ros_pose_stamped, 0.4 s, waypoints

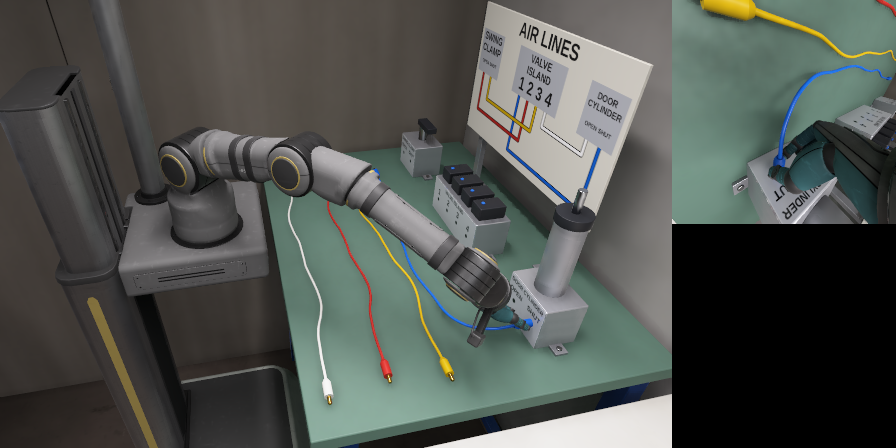R 588 -363 42, 78 -30 -54, -3 86 -51, 1, tips 14 31 103, 14 51 105, 6 38 52. Base. Camera 154 -848 655, 17 80 -58, 98 -21 0
pose: {position: {x: 0.5877, y: -0.3632, z: 0.0422}, orientation: {x: -0.127, y: 0.869, z: -0.234, w: 0.417}}
gripper: {position: 0.0006}
thumb: {thumb_x: 0.0141, thumb_y: 0.0312, thumb_z: 0.1031}
index: {index_x: 0.0136, index_y: 0.0508, index_z: 0.1051}
middle: {middle_x: 0.0056, middle_y: 0.0380, middle_z: 0.0524}
base: {forward: 0.0000, left: 0.0000, turn_left: 0.000}

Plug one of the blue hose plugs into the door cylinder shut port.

pose: {position: {x: 0.5839, y: -0.3627, z: 0.0425}, orientation: {x: -0.125, y: 0.868, z: -0.235, w: 0.420}}
gripper: {position: 0.0000}
thumb: {thumb_x: 0.0148, thumb_y: 0.0420, thumb_z: 0.0991}
index: {index_x: 0.0153, index_y: 0.0387, index_z: 0.1011}
middle: {middle_x: 0.0055, middle_y: 0.0380, middle_z: 0.0523}
base: {forward: 0.0001, left: 0.0000, turn_left: 0.000}
